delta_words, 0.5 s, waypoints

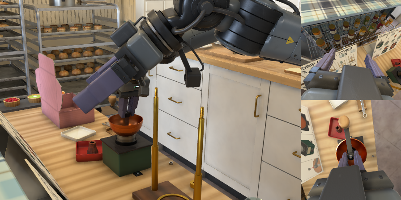R -69 379 1058, -18 95 27, 83 0 55, 22. L -88 160 541, -76 64 1, 2 0 100, 94. Base. Camera 564, 0 31 95, 100 -1 0

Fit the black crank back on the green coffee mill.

R down 2 tipaway 0 open 17 L right 0 B500500500
